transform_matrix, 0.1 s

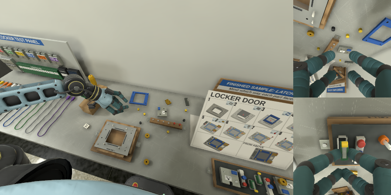R 269 -691 57, 26 1 -97, -1 100 1, 6, tips 18 -7 130, 19 14 131, -19 5 130, -19 -5 130. L 409 208 161, 29 -57 -77, 89 46 0, 21, tips 19 18 131, 19 -19 131, -19 -18 131, -19 18 131. Base. Camera 126 17 614, 61 16 -77, 25 -97 0
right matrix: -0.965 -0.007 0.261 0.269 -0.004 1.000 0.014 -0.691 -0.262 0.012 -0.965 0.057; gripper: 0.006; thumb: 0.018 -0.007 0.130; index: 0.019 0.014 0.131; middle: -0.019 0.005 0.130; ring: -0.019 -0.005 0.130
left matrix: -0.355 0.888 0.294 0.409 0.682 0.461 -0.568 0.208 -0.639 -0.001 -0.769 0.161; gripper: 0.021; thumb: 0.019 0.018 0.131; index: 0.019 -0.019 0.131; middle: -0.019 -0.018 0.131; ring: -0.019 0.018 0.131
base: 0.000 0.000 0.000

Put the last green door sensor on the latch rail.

right matrix: -0.967 0.008 0.256 0.270 0.008 1.000 0.001 -0.693 -0.256 0.003 -0.967 0.052; gripper: 0.000; thumb: 0.018 0.010 0.121; index: 0.019 -0.013 0.116; middle: -0.019 -0.019 0.114; ring: -0.019 0.019 0.114
left matrix: -0.355 0.888 0.294 0.409 0.681 0.461 -0.569 0.208 -0.640 -0.002 -0.768 0.161
